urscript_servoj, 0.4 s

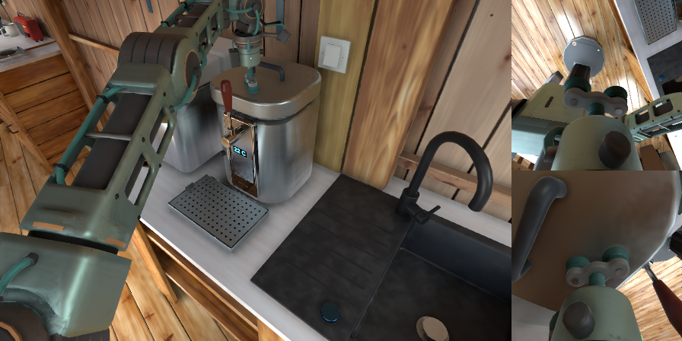R joints 115 16 -5 26 49 -86 19, 675 -495 358, 1 -2 -100, -100 -9 0, 0. L joints 156 -8 47 62 -66 -103 112, 382 -75 608, 0 0 -100, 0 -100 0, 40. Torso joints 826. Camera -31 -447 696, 74 -5 -67, -10 -99 -4
servoj([2.0008, 0.2741, -0.0882, 0.4463, 0.8617, -1.5020, 0.3363]) # right
rq_move(255) # right
servoj([2.7314, -0.1462, 0.8289, 1.0898, -1.1462, -1.7976, 1.9562]) # left
rq_move(0) # left
set_torso([0.826])

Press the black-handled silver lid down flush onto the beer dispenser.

servoj([1.9861, 0.2824, -0.0458, 0.4553, 0.8880, -1.4504, 0.3198]) # right
servoj([2.7256, -0.1487, 0.8309, 1.0830, -1.1409, -1.8015, 1.9526]) # left
